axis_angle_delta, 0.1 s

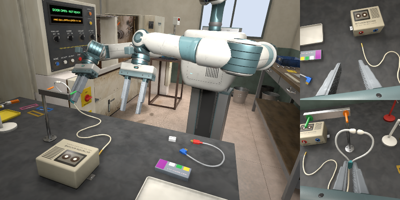R 627 -415 123, 65 10 -75, -2 -99 -15, 13. L 605 -121 147, 41 8 -91, 19 -98 0, 51. Base. Camera 1135 270 442, -80 -47 -36, -52 85 5

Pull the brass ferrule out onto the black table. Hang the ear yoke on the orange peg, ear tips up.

right position: 1.7 -0.6 0.8; rotation: -0.36 -0.72 0.60 10.8; gripper: 0.0
left position: 0.0 0.0 0.0
base: 0.0 0.0 0.0
